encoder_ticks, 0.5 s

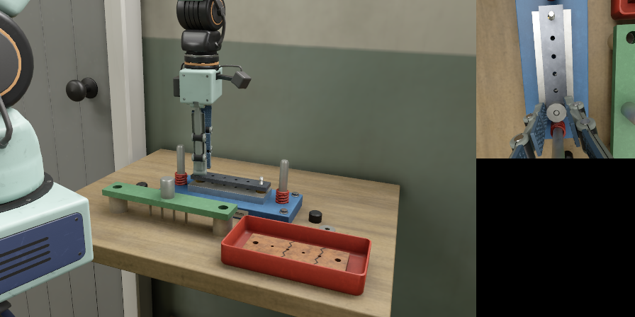R joints -4 24 5 119 -4 36 71, 446 57 82, 1 -1 -100, -86 -51 -1, 27. Torso joints 382. Base. Camera -134 -499 355, 74 59 -31, 63 -77 3
2002,2325,2102,3400,2003,2462,2856,27,382,0,0,2048

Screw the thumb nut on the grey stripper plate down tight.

1949,2325,2038,3401,2051,2461,3069,0,382,0,0,2048
